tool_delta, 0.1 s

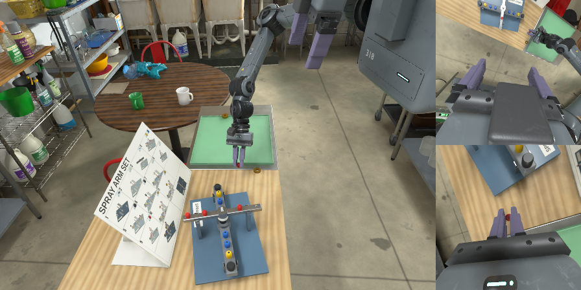R 18 746 803, -12 87 -49, -97 1 25, 13. L 163 233 586, -17 98 11, -13 -13 98, 94. Base. Camera 1687, -5 63 78, 100 8 0

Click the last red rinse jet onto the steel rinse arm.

R547479509495501508487 L500500500 B500500500
